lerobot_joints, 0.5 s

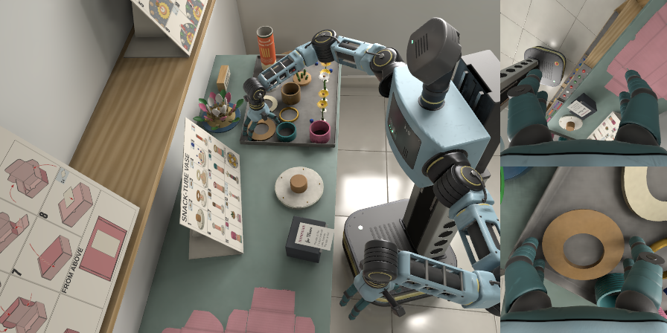R joints 61 64 -74 82 -101 78 -6, 497 -409 17, 1 0 -100, -92 -39 -1, 112, tips 19 -70 129, 19 71 129, -19 71 128, -19 -71 129. L joints 116 88 -88 108 -80 115 39, 369 429 297, 0 0 -100, 96 28 0, 112, tips 19 66 131, 19 -66 131, -19 -66 131, -19 66 131. Torso joints 658. Base. Camera 579 726 1362, 0 -58 -81, -97 19 -14
{"right_j1.pos": 61.4, "right_j2.pos": 63.8, "right_j3.pos": -73.8, "right_j4.pos": 81.5, "right_j5.pos": -100.8, "right_j6.pos": 78.1, "right_j7.pos": -6.0, "right_grip.pos": 100, "right_thumb_x.pos": 18.6, "right_thumb_y.pos": -70.5, "right_thumb_z.pos": 128.6, "right_index_x.pos": 18.6, "right_index_y.pos": 70.7, "right_index_z.pos": 128.6, "right_middle_x.pos": -18.6, "right_middle_y.pos": 71.0, "right_middle_z.pos": 128.4, "right_ring_x.pos": -18.6, "right_ring_y.pos": -70.6, "right_ring_z.pos": 128.7, "left_j1.pos": 115.7, "left_j2.pos": 87.8, "left_j3.pos": -88.4, "left_j4.pos": 108.4, "left_j5.pos": -79.8, "left_j6.pos": 115.4, "left_j7.pos": 38.9, "left_grip.pos": 100, "left_thumb_x.pos": 18.6, "left_thumb_y.pos": 66.1, "left_thumb_z.pos": 131.0, "left_index_x.pos": 18.6, "left_index_y.pos": -66.1, "left_index_z.pos": 131.0, "left_middle_x.pos": -18.6, "left_middle_y.pos": -66.1, "left_middle_z.pos": 131.0, "left_ring_x.pos": -18.6, "left_ring_y.pos": 66.1, "left_ring_z.pos": 131.0, "t1.pos": 657.5, "forward.pos": 0.0, "left.pos": 0.0, "turn_left.pos": 0.0}

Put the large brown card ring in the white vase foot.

{"right_j1.pos": 61.4, "right_j2.pos": 63.8, "right_j3.pos": -73.8, "right_j4.pos": 81.5, "right_j5.pos": -100.9, "right_j6.pos": 78.0, "right_j7.pos": -6.0, "right_grip.pos": 84, "right_thumb_x.pos": 18.6, "right_thumb_y.pos": -53.5, "right_thumb_z.pos": 134.1, "right_index_x.pos": 18.6, "right_index_y.pos": 48.1, "right_index_z.pos": 134.7, "right_middle_x.pos": -18.6, "right_middle_y.pos": 48.7, "right_middle_z.pos": 135.5, "right_ring_x.pos": -18.6, "right_ring_y.pos": -48.1, "right_ring_z.pos": 135.0, "left_j1.pos": 115.6, "left_j2.pos": 87.8, "left_j3.pos": -88.4, "left_j4.pos": 108.4, "left_j5.pos": -79.8, "left_j6.pos": 115.4, "left_j7.pos": 38.9, "left_grip.pos": 100, "left_thumb_x.pos": 18.6, "left_thumb_y.pos": 66.1, "left_thumb_z.pos": 131.0, "left_index_x.pos": 18.6, "left_index_y.pos": -66.1, "left_index_z.pos": 131.0, "left_middle_x.pos": -18.6, "left_middle_y.pos": -66.1, "left_middle_z.pos": 131.0, "left_ring_x.pos": -18.6, "left_ring_y.pos": 66.1, "left_ring_z.pos": 131.0, "t1.pos": 657.5, "forward.pos": -0.1, "left.pos": 0.1, "turn_left.pos": 0.0}
